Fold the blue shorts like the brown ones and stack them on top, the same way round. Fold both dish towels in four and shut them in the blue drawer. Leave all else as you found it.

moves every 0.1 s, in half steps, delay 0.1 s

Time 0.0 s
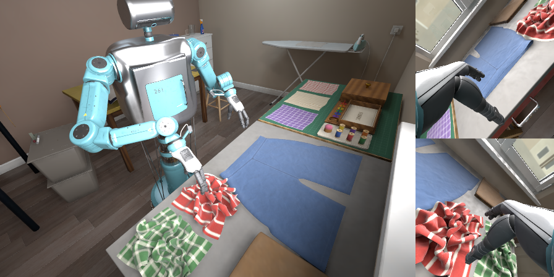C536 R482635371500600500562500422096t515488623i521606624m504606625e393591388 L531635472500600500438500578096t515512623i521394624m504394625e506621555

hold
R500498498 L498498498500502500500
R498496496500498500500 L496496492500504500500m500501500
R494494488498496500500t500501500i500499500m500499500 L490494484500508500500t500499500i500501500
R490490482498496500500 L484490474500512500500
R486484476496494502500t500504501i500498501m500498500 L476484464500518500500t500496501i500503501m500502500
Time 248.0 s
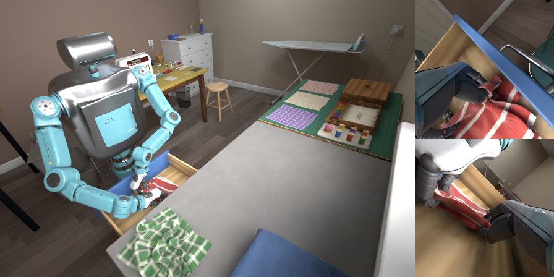C536 R432697395519596522562471572000t518546620i523561625m505560624e346638385 L407697416520596522562471572000t510450619i521443624m502440626e440636488

R498496496 L498496496
R496492490498500502500 L496492490498500502500
R492488484496500502500 L494490486496500502500
R490486480496500504500 L490486480496498504500
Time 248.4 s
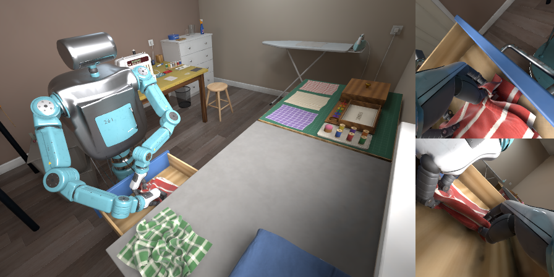C536 R431696394518596522563471573000t518546620i523561625m505560624e345638384 L407696415518596521563472573000t510450619i521443624m502440626e440636487

R488486476496502504500 L486486476496498504500e496488484
R486488474494500504500 L484488472494500506500e500482480
R484490470494500506500 L486492472494500506500e502480478
R482494470494500506500 L484494472494500506500e500480478
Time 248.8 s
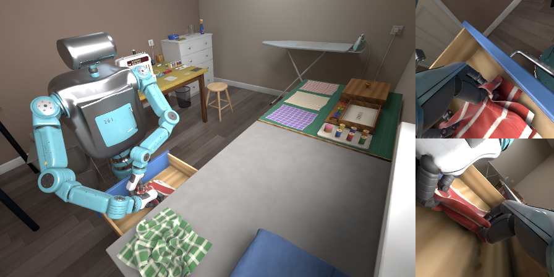C536 R429693389516597518564476573000t518546620i523561625m505560624e343636381 L404693410515597518563476574000t510450619i521443624m502440626e439633484

R482496470492500506500 L484496470492500506500e496480478
R482496470492500506500 L482496470492500506500e490486480
R482498472494500506500 L480498470492500506500e488488480
R480502472496500506500 L480502472494500506500e488486478
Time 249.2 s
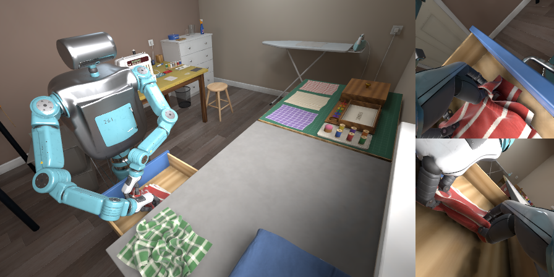C536 R425692382512598513564483574000t518546620i523561625m505560624e341633379 L400692404511598513564483575000t510450619i521443624m502440626e438629479

R480504472496500504500 L480502472494500504500e484492478
R480508472494500504500 L480506472496500504500
R480510472494500504500 L480510472496500504500
R480512474496500504500 L482512474496500504500
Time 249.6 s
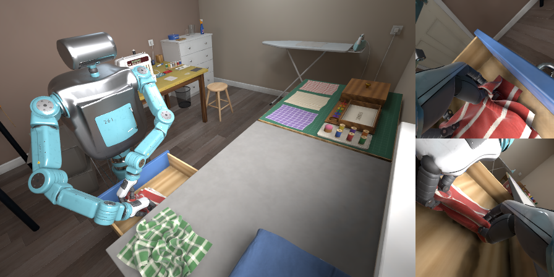C536 R420693376508599509565487575000t518546620i523561625m505560624e340632377 L396693397508599510565488575000t510450619i521443624m502440626e434628475

R482514478 L482514478496500502500
R486516482498500502500 L486514482
R490514486e500494496 L490514488498500500500
R494510492498500502500 L492512492498500502500
